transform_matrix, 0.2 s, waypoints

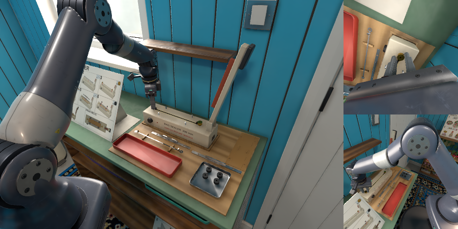R 598 -187 104, 0 0 -100, 99 11 0, 24. Base. Camera -168 -311 600, 81 4 -59, 1 -100 -6
matrix: -0.107 0.994 -0.001 0.598 0.994 0.107 -0.002 -0.187 -0.002 -0.001 -1.000 0.104; gripper: 0.024
base: 0.000 0.000 0.000

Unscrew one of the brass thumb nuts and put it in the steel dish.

matrix: 0.364 0.931 -0.002 0.598 0.931 -0.364 -0.002 -0.188 -0.002 -0.002 -1.000 0.104
